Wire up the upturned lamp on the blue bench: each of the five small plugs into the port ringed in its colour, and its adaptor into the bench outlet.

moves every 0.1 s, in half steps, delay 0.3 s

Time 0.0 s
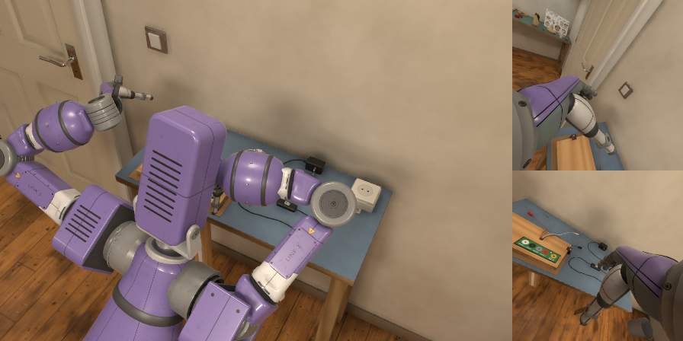C546 R494738460500600500557500582096t515488623i521606624m504606625r487607622e551690414 L426703524554546571582491443096t515512623i521394624m504394625r487393622e356714467

hold
B500501500
B500505501
B501510503
B501515504
B501520505
B501523506
B501527507
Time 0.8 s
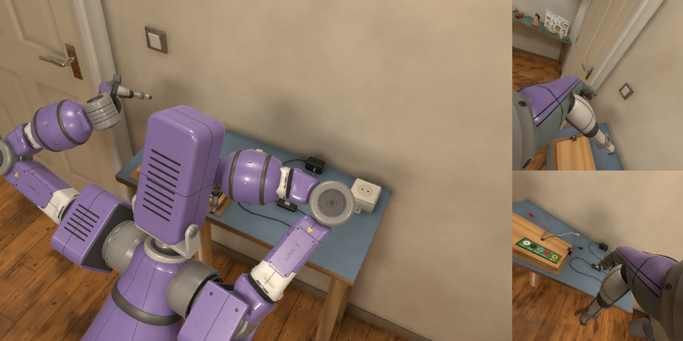C546 R491738462500600500556500583096t515488623i521606624m504606625r487607622e547690417 L423703525553546571582491444096t515512623i521394624m504394625r487393622e352714469

B501530507
B501533508
B502535509
B502536509
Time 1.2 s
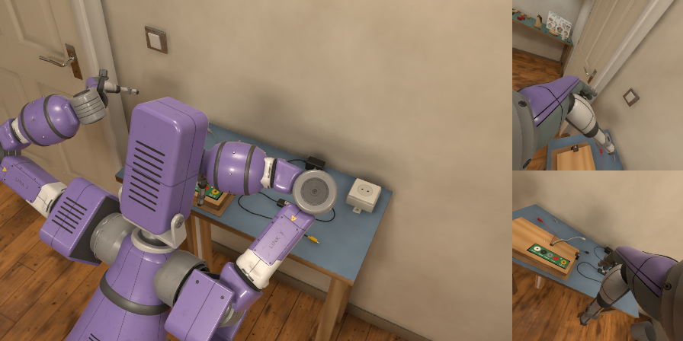C546 R481738469500600500554500584096t515488623i521606624m504606625r487607622e537690426 L411703531552546572583491446096t515512623i521394624m504394625r487393622e341714473

B502536509
B501536509
B501536509
B501535509
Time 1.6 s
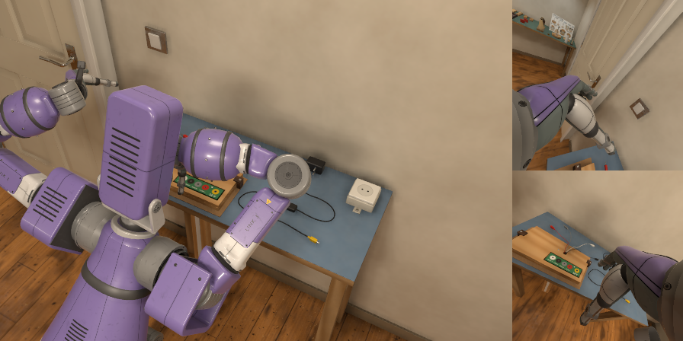C546 R466738480500600500552500585096t515488623i521606624m504606625r487607622e524690438 L395703540550546573585491448096t515512623i521394624m504394625r487393622e326714480

B502532509
B502530508
B501527507
B501523505
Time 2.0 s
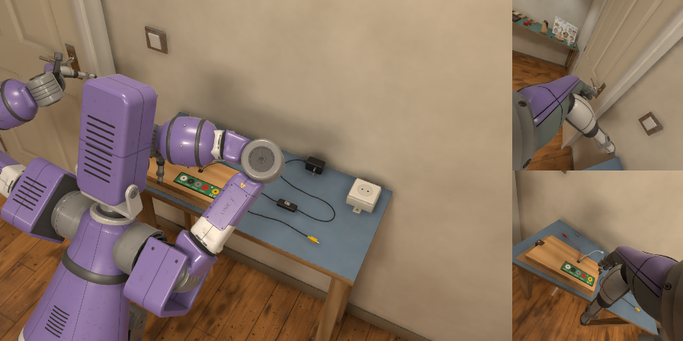C546 R450738489500600500550500587096t515488623i521606624m504606625r487607622e510690449 L377703547548546575586491450096t515512623i521394624m504394625r487393622e311714486

B501519504
B501514504
B500509503
B500504501
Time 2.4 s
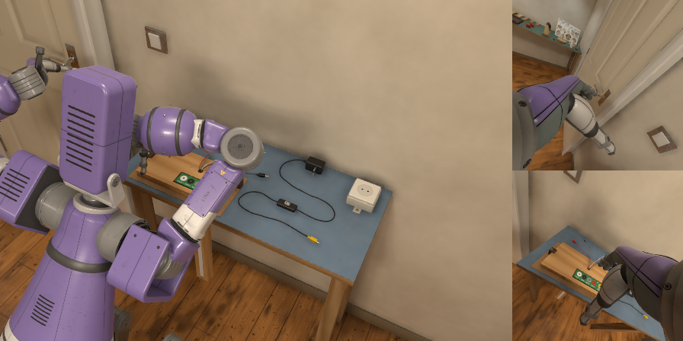C546 R438738496500600500548500588096t515488623i521606624m504606625r487607622e500690456 L364703553547546576587491452096t515512623i521394624m504394625r487393622e301714489

hold
hold
hold
hold
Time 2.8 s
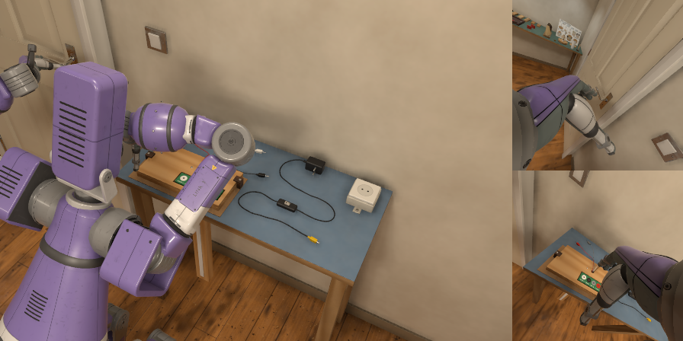C546 R436738498500600500548500588096t515488623i521606624m504606625r487607622e498690458 L361703554546546576587491452096t515512623i521394624m504394625r487393622e298714490

hold
hold
R496504497497502506500
R489508492494506514500
R485512488490508523500
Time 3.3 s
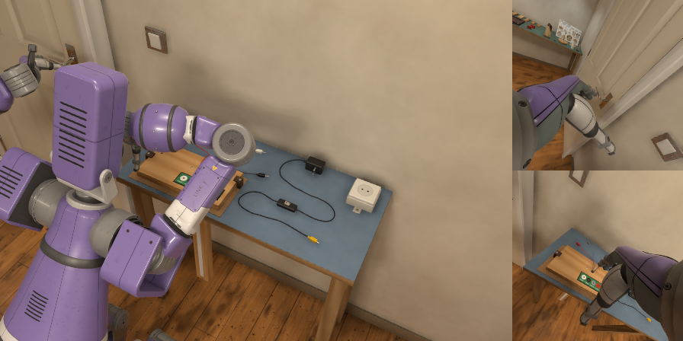C546 R436738498500600500548500588096t515488623i521606624m504606625r487607622e498690458 L362703554546546576587491452096t515512623i521394624m504394625r487393622e298714490

R477516483484512533500
R470516477477518542500e521526500
R463512472471522549500
R457506466465528559500
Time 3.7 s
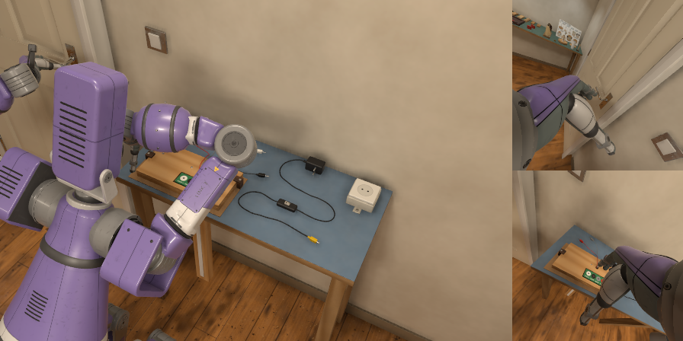C546 R433740496486599494551512585096t515488623i521606624m504606625r487607622e501695459 L362703554546546576587491452096t515512623i521394624m504394625r487393622e298714490

R454496463458534565500
R451482463449542570500
R453466466440546570500
R458448472430550573500
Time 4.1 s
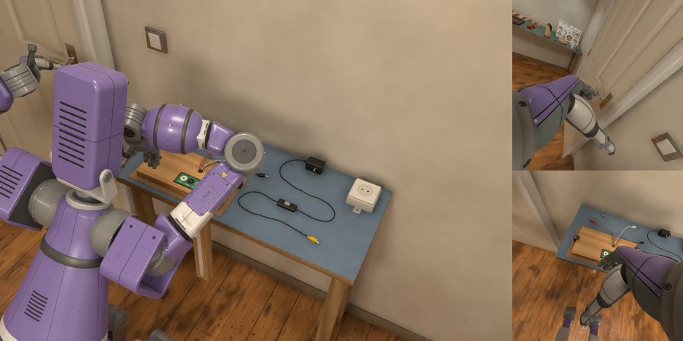C546 R421741487440577477552558563096t515488623i521606624m504606625r487607622e507704459 L362703554546546576587491452096t515512623i521394624m504394625r487393622e298714490

R470430482418554577500
R488414495407556576500
R507404512394554578500
R531400533385550578500
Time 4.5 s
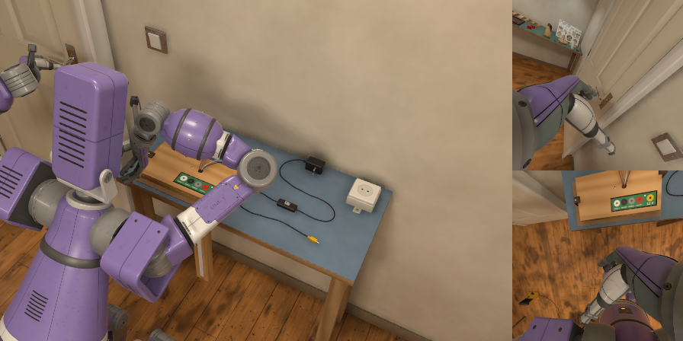C546 R410728481404521483520598505096t515488623i521606624m504606625r487607622e514718456 L362703554546546576587491452096t515512623i521394624m504394625r487393622e298714490

R558404551375546577500e528580454
R585412568366538580500e523580449
R611432582363528583500e519578445
R634456592359520588500e515576438
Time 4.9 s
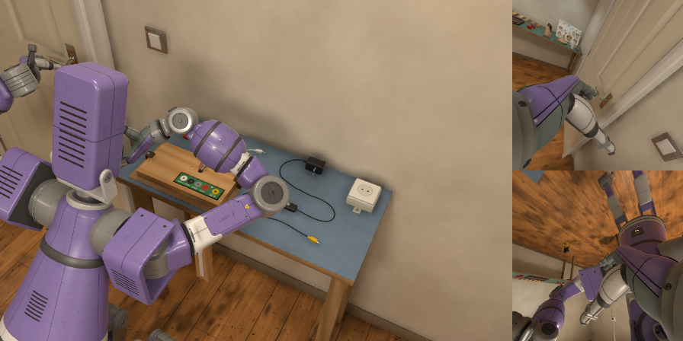C546 R415708487407471523463571440096t515488623i521606624m504606625r487607622e521734447 L362703554546546576587491452096t515512623i521394624m504394625r487393622e298714490

R650484593361512591500e513566430
R662512589366506598500e508560426
R673540581373508603500e504558421
R665558560391512598500
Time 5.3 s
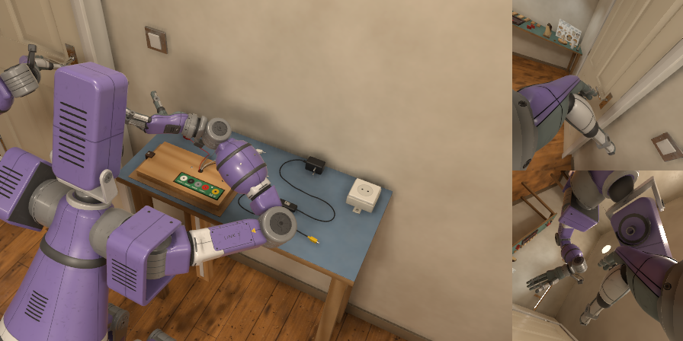C546 R441695507436475573438460432096t515488623i521606624m504606625r487607622e525749434 L362703554546546576587491452096t515512623i521394624m504394625r487393622e298714490

R643566536409518584500
R618570515423522568500
R598576498430524557500
R583580486434524551500
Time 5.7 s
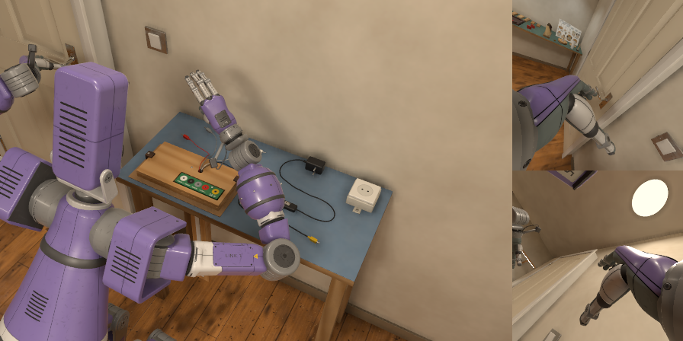C546 R481707523449510586502401513096t515488623i521606624m504606625r487607622e526758417 L362703554546546576587491452096t515512623i521394624m504394625r487393622e298715490

R568580475438522546500
R553578468443518541500e494496446
R539574462448516534500e494496454
R528572458451516531500e495494460
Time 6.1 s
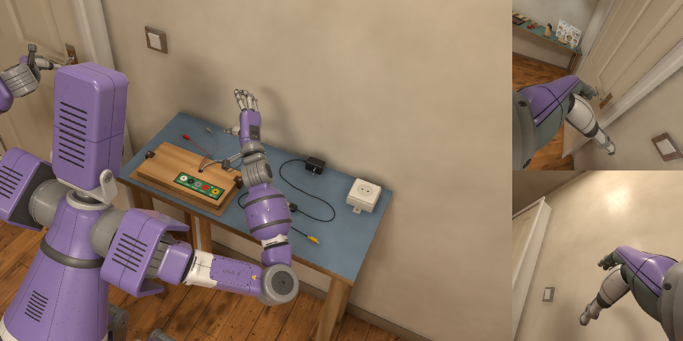C546 R498723522454532583540424551096t515488623i521606624m504606625r487607622e524761403 L362703554546546576587491452096t515512623i521394624m504394625r487393622e298714490

R521564458454514529500e497490463
R515558456458514524500e497486468
R507548458465512519500e497488472
R503540462467510515500e499488480
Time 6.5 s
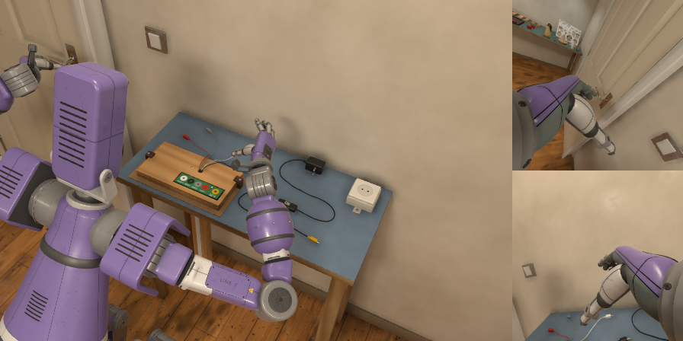C546 R507742511452551571565466568096t515488623i521606624m504606625r487607622e523760394 L362703554546546576587491452096t515512623i521394624m504394625r487393622e298714490

R501534468473506512500e499488485
R499526473480504508500e499490485
R500518479485504506500e500492491
R501510488489504506500
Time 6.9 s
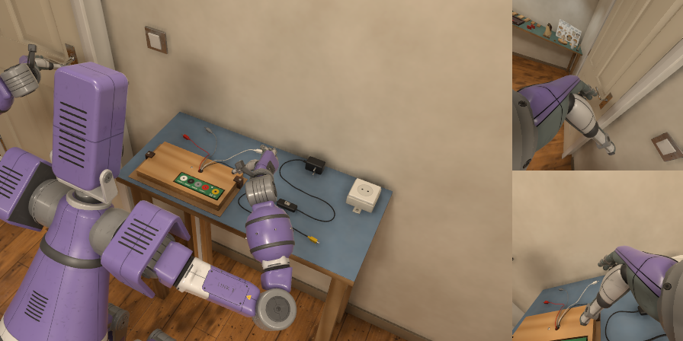C546 R508750503450561562573490568096t515488623i521606624m504606625r487607622e522758389 L362703554546546576587491452096t515512623i521394624m504394625r487393622e298714490

R500506496
hold
R500500500
hold
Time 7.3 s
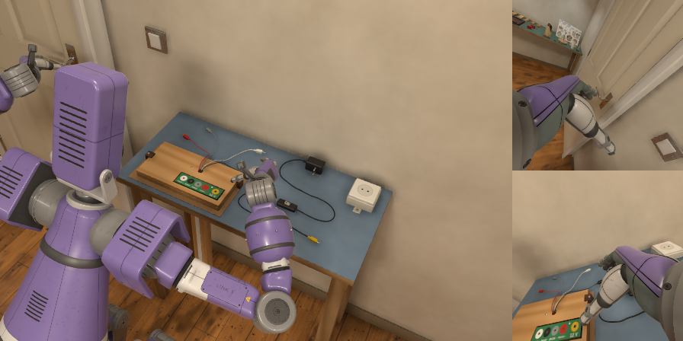C546 R508754499449564558575500566096t515488623i521606624m504606625r487607622e522757387 L362703554546546576587491452096t515512623i521394624m504394625r487393622e298714490

hold
Lm500502500
Li498500500m500519499r500511501
Li496500500m500544485r500542494
Li495500500m502555462r502563467
Lm502541456r503551448
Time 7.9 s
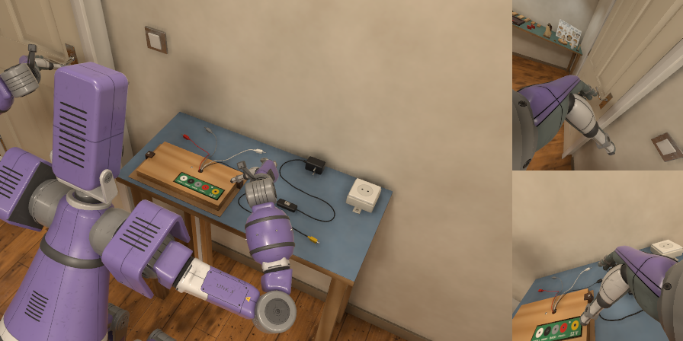C546 R508754499449564557575500566096t515488623i521606624m504606625r487607622e522757387 L362703554546546576587491452096t515512623i521394624m504399625r487396622e298714490

Li498500500m502517469r503523456
hold
Lm500501494r500500492
Lm500500496r500499496
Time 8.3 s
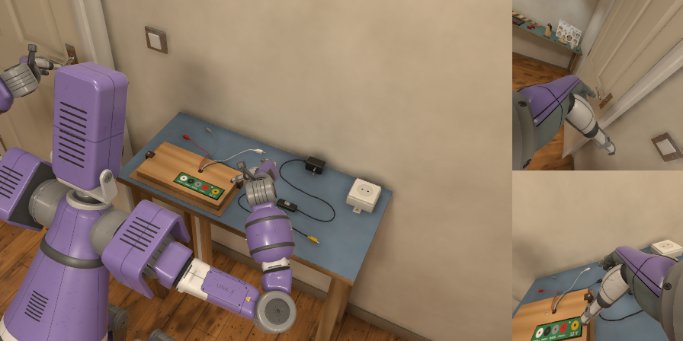C546 R508754499449564557575500566096t515488623i521606624m504606625r487607622e522757387 L362703554546546576587491452071t515512623i516395624m506456579r490460572e298714490

Rm500498500
Ri498500500m500481499r500489501
Ri496500500m500456485r500458494
Ri495500500m502445462r502437467
